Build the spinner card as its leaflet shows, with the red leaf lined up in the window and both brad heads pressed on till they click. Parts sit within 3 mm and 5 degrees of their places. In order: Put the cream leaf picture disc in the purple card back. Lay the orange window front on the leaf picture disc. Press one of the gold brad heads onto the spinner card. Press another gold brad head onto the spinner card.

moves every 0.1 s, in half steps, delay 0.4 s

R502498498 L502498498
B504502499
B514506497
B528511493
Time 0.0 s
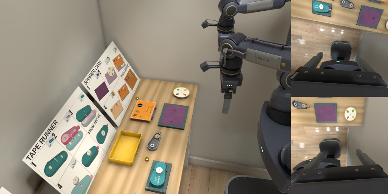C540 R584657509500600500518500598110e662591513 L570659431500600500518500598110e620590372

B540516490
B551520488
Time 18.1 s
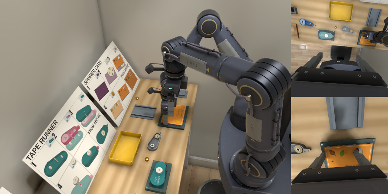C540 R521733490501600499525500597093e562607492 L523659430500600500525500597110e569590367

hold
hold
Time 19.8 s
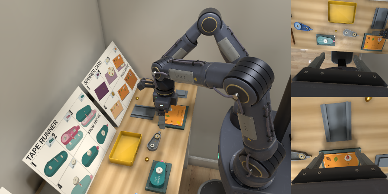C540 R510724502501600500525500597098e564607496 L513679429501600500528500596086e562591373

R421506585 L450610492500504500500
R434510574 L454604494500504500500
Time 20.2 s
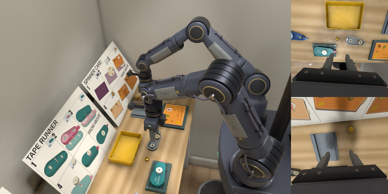C540 R492725522501600500525500597059e555619505 L502702428500600500532500595039e549597381

R496516504 L494556496
L498538498
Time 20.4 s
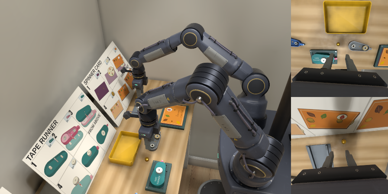C540 R484726531501600500525500597038e550627508 L497714427501600499533500594039e541602385

L500520500
hold
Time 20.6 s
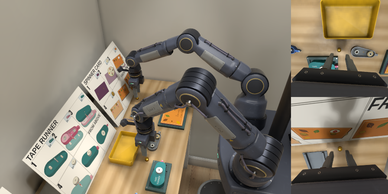C540 R480729535501600500525500597038e547635510 L494723427500600500535500594039e535607388

L502498500500500500500
hold
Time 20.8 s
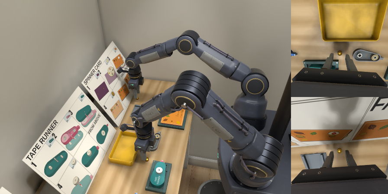C540 R480730535500600500525500597038e546637511 L493728427500600500535500594039e532611390

hold
hold
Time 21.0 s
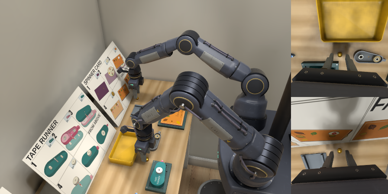C540 R480730535500600500525500597038e546637510 L493730427500600500535500594039e530612391

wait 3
L502498498
hold
hold
R502512500 L504508498
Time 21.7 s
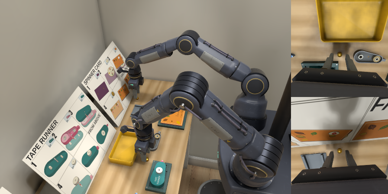C540 R480730535500600500525499597038e546637510 L493730427500600500535500594039e530612391

R504524500 L508516498
R504528500498500500500 L506520498
R502522498 L504518498
R500512498 L502516498
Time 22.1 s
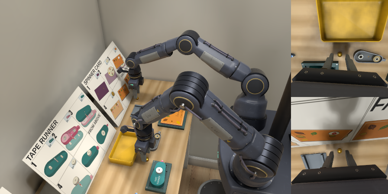C540 R480730535500600501525499597038e546637510 L493730427500600500535500594039e530612391

R500502498 L502514500
hold
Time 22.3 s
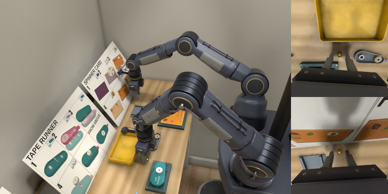C540 R480734535500600500525500597038e545638511 L494732427500600500535500594039e530613392

L502502498
hold
